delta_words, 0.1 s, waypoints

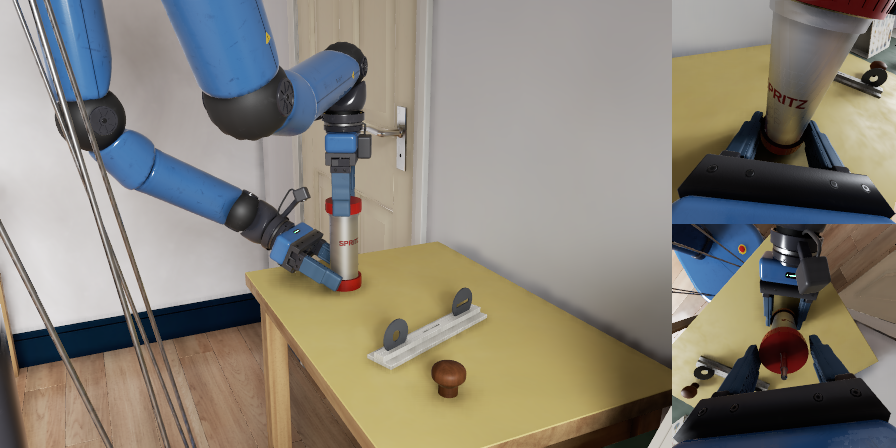R 9 271 991, 0 100 0, 12 0 99, 69. L 4 401 993, 82 42 -38, -42 0 -91, 59. Camera 421, 0 30 95, 100 2 0

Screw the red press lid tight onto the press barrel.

R ccw 36 L right 0 tipleft 1 close 16
